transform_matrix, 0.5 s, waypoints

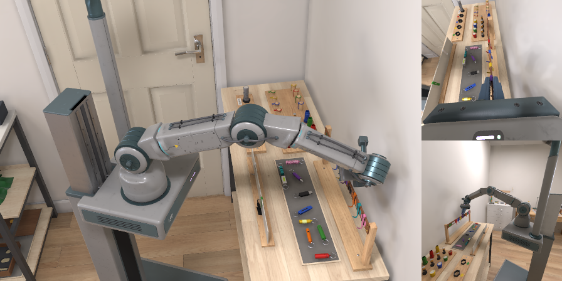R 685 202 207, -28 65 -71, 92 38 -2, 6. Base. Camera 685 -926 1218, -30 73 -62, 94 32 -7
matrix: -0.260 0.924 -0.281 0.685 0.657 0.382 0.650 0.202 0.708 -0.016 -0.706 0.207; gripper: 0.006
base: 0.000 0.000 0.000

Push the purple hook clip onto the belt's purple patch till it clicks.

matrix: -0.264 0.924 -0.277 0.685 0.665 0.382 0.641 0.202 0.698 -0.015 -0.716 0.209; gripper: 0.014
